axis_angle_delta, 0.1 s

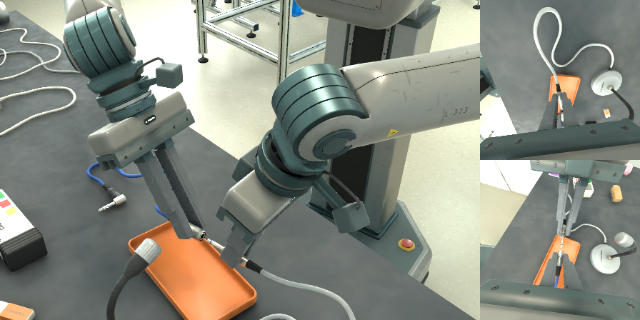R 737 122 100, 1 50 -86, 100 -3 0, 15. L 739 203 101, 0 -37 -93, 100 -2 0, 11. Camera 1125 499 608, -64 -48 -60, -60 80 0

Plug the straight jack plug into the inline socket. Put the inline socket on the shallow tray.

right position: 0.0 0.0 0.0; gripper: 0.0
left position: 0.0 -0.9 0.0; rotation: 0.12 -0.52 0.85 0.1; gripper: 0.0
